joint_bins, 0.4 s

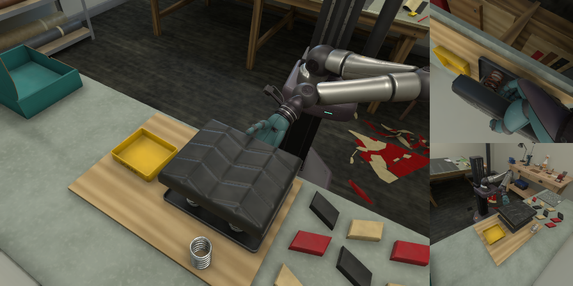R joints -64 75 -92 127 142 42 104, 574 -102 110, 90 -36 26, 24 -10 -97, 58, tips 15 11 125, 21 84 126, 4 84 125, -12 84 122, -27 86 109. Torso joints 566. Base. Camera 1114 38 689, -63 -27 -73, -43 90 4

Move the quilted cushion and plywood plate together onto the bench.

131 129 129 124 128 127 129 154 128 128 128 128 128 128 128 128 128 128 128 128 128 128 128 128 128 128 128
